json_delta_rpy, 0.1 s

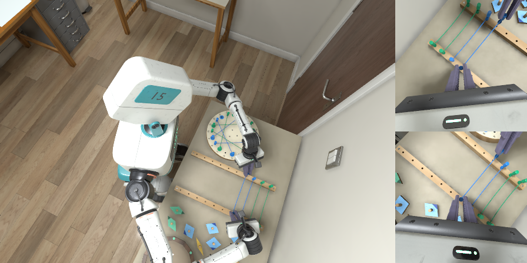R 457 -271 73, -10 38 -92, 97 25 0, 13. L 518 -66 74, 19 -34 -92, -87 -50 0, 12. Base. Camera 235 -307 1184, 0 36 -93, 99 11 5

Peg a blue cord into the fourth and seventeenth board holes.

{"right": {"position": {"x": 1.0, "y": 13.0, "z": 11.5}, "grip": 0.00}, "left": {"position": {"x": -0.4, "y": 13.6, "z": 11.7}, "grip": 0.00}}
